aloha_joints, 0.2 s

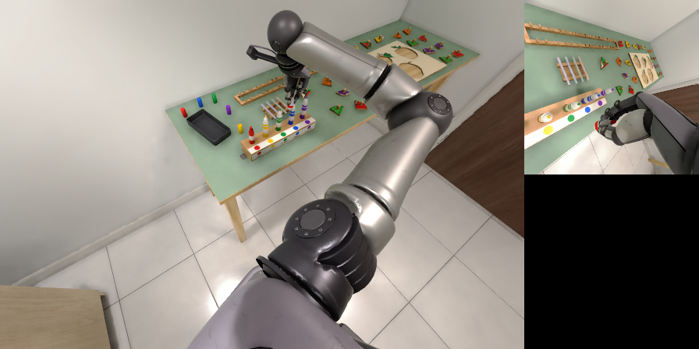R joints 47 98 147 105 -108 -108 89, 356 -475 199, -9 18 -98, 5 -98 -19, 5, tips 14 29 104, 20 45 105, 6 48 105, -8 36 47. Torso joints 681. Base. Head -48 58. Camera 95 -54 579, 35 -39 -85, -75 -66 0
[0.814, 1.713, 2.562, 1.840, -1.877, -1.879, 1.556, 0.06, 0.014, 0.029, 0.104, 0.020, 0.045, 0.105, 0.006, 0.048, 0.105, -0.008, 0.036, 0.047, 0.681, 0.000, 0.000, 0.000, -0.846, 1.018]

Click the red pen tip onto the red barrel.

[0.874, 1.475, 2.555, 1.958, -2.101, -2.017, 1.656, 0.00, 0.016, 0.042, 0.100, 0.019, 0.039, 0.102, 0.005, 0.040, 0.101, -0.008, 0.036, 0.047, 0.681, 0.000, 0.000, 0.000, -0.844, 1.017]
